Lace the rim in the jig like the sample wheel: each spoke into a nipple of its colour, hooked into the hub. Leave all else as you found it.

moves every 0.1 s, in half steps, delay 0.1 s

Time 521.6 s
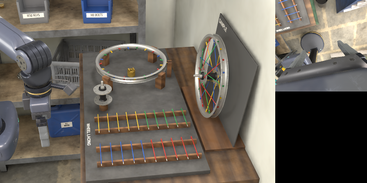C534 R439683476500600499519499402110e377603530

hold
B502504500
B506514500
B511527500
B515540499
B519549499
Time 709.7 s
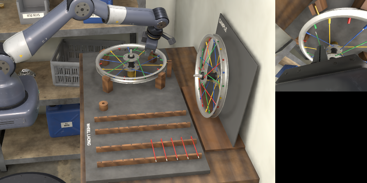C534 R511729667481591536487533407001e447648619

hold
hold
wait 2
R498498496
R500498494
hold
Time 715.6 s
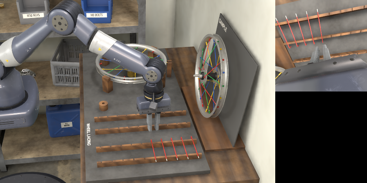C534 R516738541501600491403499477014e443639570

R499524431493516496500
R498524458494508497500
R499516480
R500504494
hold
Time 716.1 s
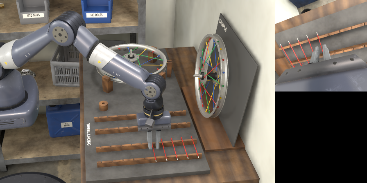C534 R516743527502599486401500487014e444646563

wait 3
R497498503
hold
R497498503
hold
hold
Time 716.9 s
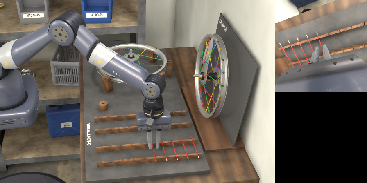C534 R516743528502599486401500487014e444645563

R499512501
R499524501
R499526501
R499518499
R497508500
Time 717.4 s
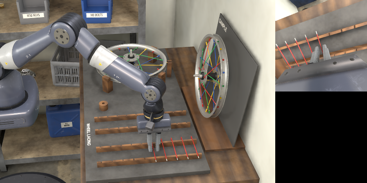C534 R516748528502599486401500487014e446647563

hold
hold
hold
R499498499501500499486
hold
hold
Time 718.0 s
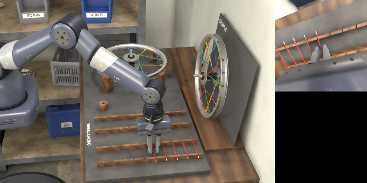C534 R516749528502599487401500487011e446648562

hold
R499490501
R497472503
R495462517499492501500
R490462540499482501500
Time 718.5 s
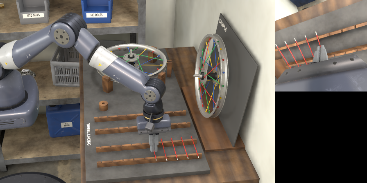C534 R516745528503599487401501486001e444645563

R486466568497466503500
R479466596497450506500
R476466614496436507500
R475466618496428507500
R476464617497422509500
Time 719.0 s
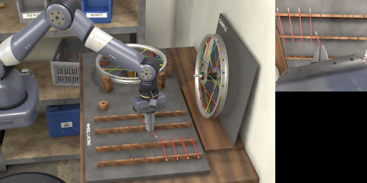C534 R512736552504599485416495445001e438631578

R476462620496418510500
R476462617495416512500
R476460617495414512500
R476458614493412510500
R476456614492408512500
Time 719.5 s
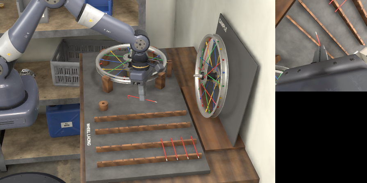C534 R507727581506599484473486405001e431623591

R477458613493410513500
R476460614492408514500
R477460615491408513500
R476462617491406513500
R476464617491408513500
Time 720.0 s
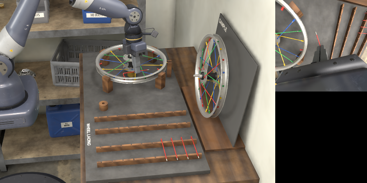C534 R501716613509598482557480420001e422618604

R476466617491410513500
R476474617491412513500
R476482620489414515500
R478490621488418513500
R478504618489424512500
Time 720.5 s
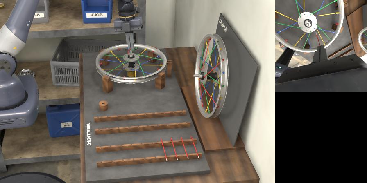C534 R494708646512597481599486494001e419619618

R477520613492430512500
R481540600493444510500
R485560578495458506500
R488574554497472503500
R494566527500484503500
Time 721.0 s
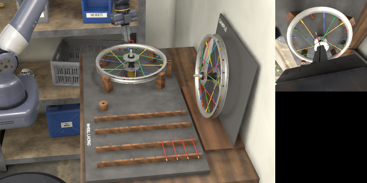C534 R489718677514597480585498553001e422631636

R498554511
R500532503
R499514499500500500500
hold
hold
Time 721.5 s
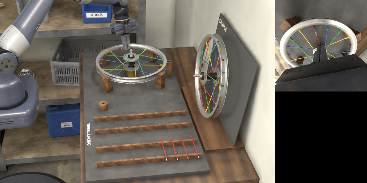C534 R489729679514597480582500557001e424635639

hold
hold
hold
R498498496
hold
R498498496
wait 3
R499502499
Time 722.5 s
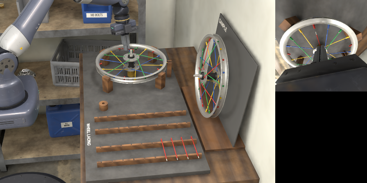C534 R489729679514597480582500557001e424634639

R497504500
R496504502500500503500
R494502503
R496502502
R496502502
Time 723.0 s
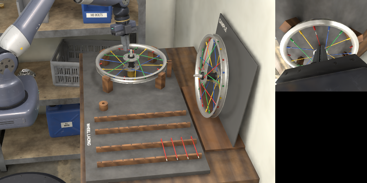C534 R488730680513597480582501557001e424636640

R494500503
R494500503
R496500502503500500500
hold
R499500499501500501500
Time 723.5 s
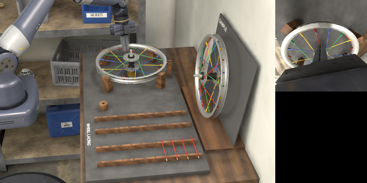C534 R487731681513597481582500557001e424636640

R499500499501500501500
R498500496501500501500
R498500496501500501500
R499500499501500501500
R499500499501500501500
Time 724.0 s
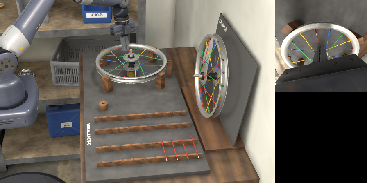C534 R487731681511598482582501557001e424636640

R499500499504500501500
R498500496506500503500
R500500497506500503500
R499500499503500503500
R499500499501500501500
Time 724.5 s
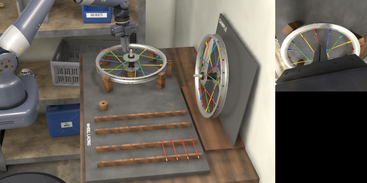C534 R487732681509599486582500557001e425635639

hold
hold
R500498497500500500513
hold
hold
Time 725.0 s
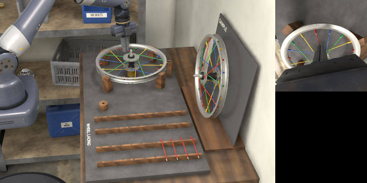C534 R487732681508599486582501557007e425636639

R497498497
R497494497
R498476496501502499500
R501456490501504499500
R505440472501512499500
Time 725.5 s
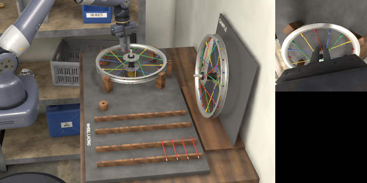C534 R487729681509599487583500556014e424633637

R509438449501524499500
R517444420504540496500
R523458399505552494500
R527470386504564493500
R528484384504572493500
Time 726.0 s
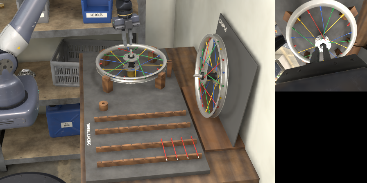C534 R491716665508599487595496530014e422625627

R528492381505578491500
R528496381505580491500
R527500383504584490500
R528504381504588490500
R528508381504590490500
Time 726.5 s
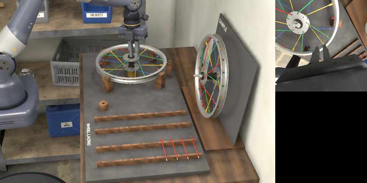C534 R499714633506599487590489458014e423620612

R530508383504590490500
R528510384505590488500
R528512384504590487500
R527514386502590489500
R528514384504592490500
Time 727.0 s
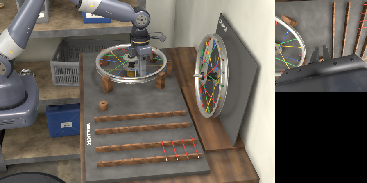C534 R507717601505599487526486404014e428621599

R527516383504590490500
R528516381502588489500
R527518386501584490500
R528520384501582490500
R528522387501578490500
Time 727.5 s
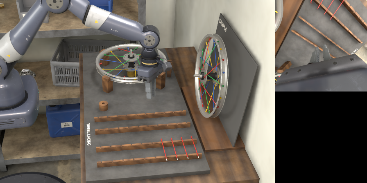C534 R515722569503599487444491417014e436628585

R528524387503574491500
R527532389503566491500
R526542393500560492500
R521552413500548494500
R517558434500534494500
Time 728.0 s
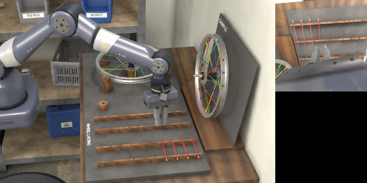C534 R523732536502599487403498474014e447647567

R508554461498518496500
R502544483499508499500
R500526494
hold
hold
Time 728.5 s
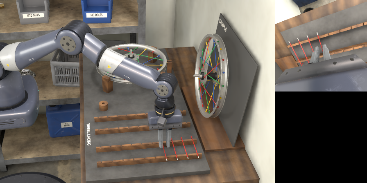C534 R525743528502599486401500487014e450654563

hold
hold
hold
R497498503
hold
R497498503
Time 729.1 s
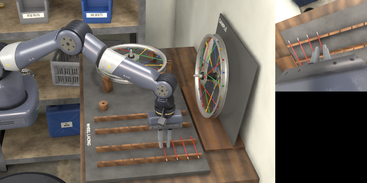C534 R525743529502599486401500487014e449654563

hold
hold
hold
R497512500
R497524500
R497526500
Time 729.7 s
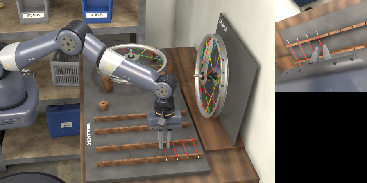C534 R525745529502599486401500487014e450654563

R499518499500500497500
hold
R497500500
R499498501
hold
R499498501500500500486
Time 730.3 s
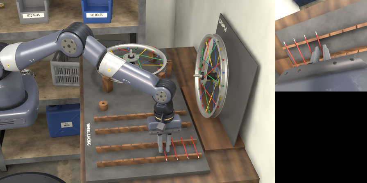C534 R525749529503599486401501487014e450656563

hold
hold
hold
R497496500
R497482500
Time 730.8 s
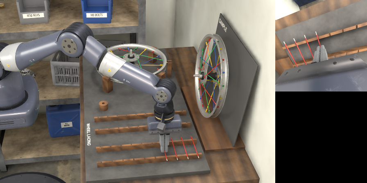C534 R525749529503599486401501487001e450656563

R496466504
R491460522503502500500
R483464544
R474470572504502501500
R465472596507502501500
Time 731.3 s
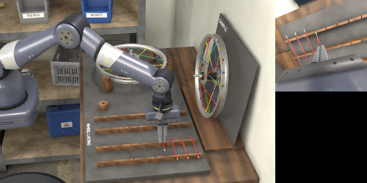C534 R523741536503599488401501488001e448649566

R462474609508504500500
R462474612511504500500
R460474613513504501500
R460474613513506501500
R462476612513506501500
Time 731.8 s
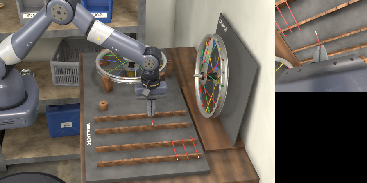C534 R513734566502600497400502491001e440634578

R460476613513504501500
R462476612513504501500
R460476613513506501500
R460476613513506501500
R462478612513504501500
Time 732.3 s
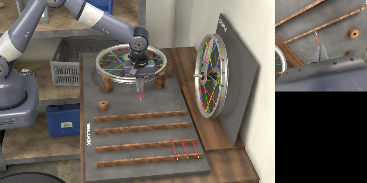C534 R503728597502600508400502497001e431624590

R462482615514504502500
R460486613514504502500
R460490613513504501500
R463494608511504500500
R467504595508504500500
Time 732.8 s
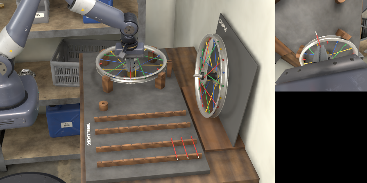C534 R492724631502598520400502501001e423618603

R473512579507502501500
R482518552
R488522530
R493514513503500500500
hold
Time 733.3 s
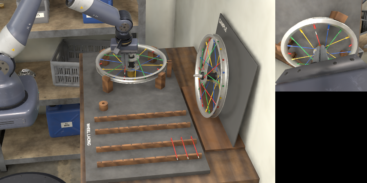C534 R488729645502597523400501502001e423619609

R500498497
hold
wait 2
R498500496
hold
hold
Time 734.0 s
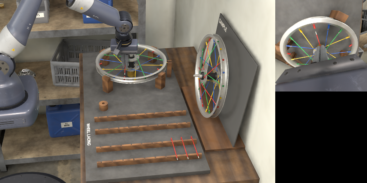C534 R488729644502597524400501502001e423619609

hold
R500500497499502499500
R498502496
R498504496499500499500
R500504494497500497500
R498504493
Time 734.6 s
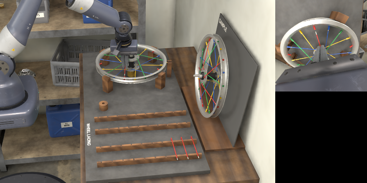C534 R488730644503597523400502503001e423619609

hold
R498500493
R498500493
R498500493
R498500496499500501500
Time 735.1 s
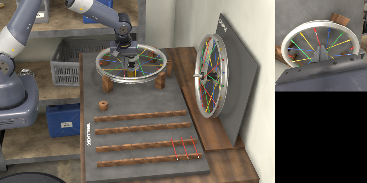C534 R488731642503598522400503503001e423619608

R500500497497500500500
hold
R499500499497500500500
hold
R499500499497500500500
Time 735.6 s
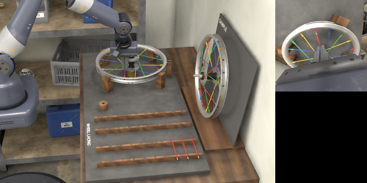C534 R488731642503598520400502503001e424620609

R499500499
R499500499497500500500
R499502499496500499500
R499502499494500500500
R499502499494500500500
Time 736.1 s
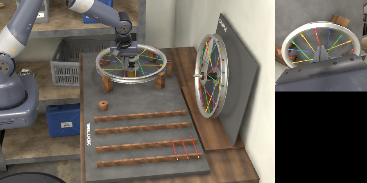C534 R488731642503599517400503503001e424620610

hold
R499500499497500500500
hold
hold
hold
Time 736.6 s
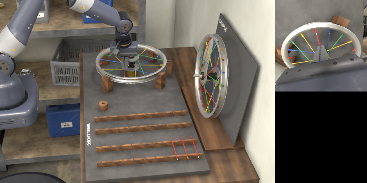C534 R488732642503599514400502503001e424620611

R500498497501500499513
hold
hold
hold
R498492496
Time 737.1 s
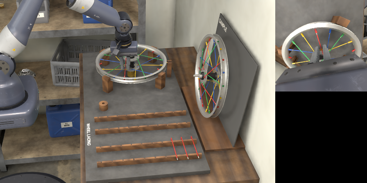C534 R488732642503599514400503503014e424620610

R500478492
R509468473497500500500
R522470444494498500500
R534480417492498500500
R543490395487496499500
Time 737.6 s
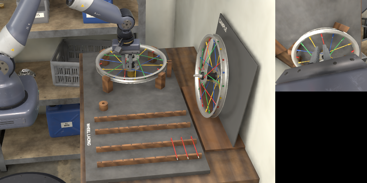C534 R492726633503599511400503502014e423619607

R545500384486496498500
R548506381484496499500
R548510381482496499500
R549514382482494499500
R548516384482494499500
